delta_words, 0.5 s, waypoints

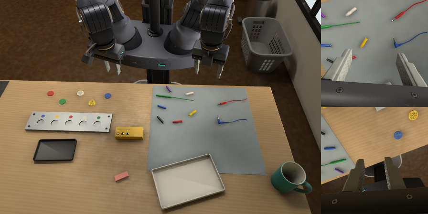R -174 588 596, 1 99 11, -94 -3 35, 31. L 171 600 595, 8 100 5, 93 -6 -37, 70. Camera 825, 0 81 59, 100 0 0

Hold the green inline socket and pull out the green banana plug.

R right 27 down 19 near 40 tipaway 13 cw 29 tipright 1 close 3 L left 85 down 59 away 33 tipaway 7 cw 32 tipright 9 close 46
